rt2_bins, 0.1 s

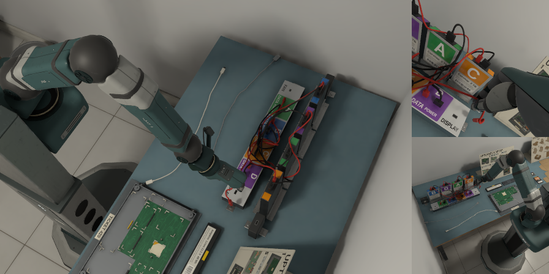R 162 -559 138, 11 -1 -99, 0 -100 0, 0, tips 15 42 126, 18 52 126, 7 45 65. Base. Camera -261 -808 1431, 36 28 -89, 49 -87 -7

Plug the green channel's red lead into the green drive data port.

0 128 139 127 129 122 122 255 128 128 128 128 128 128 128 128 128 128 128 128
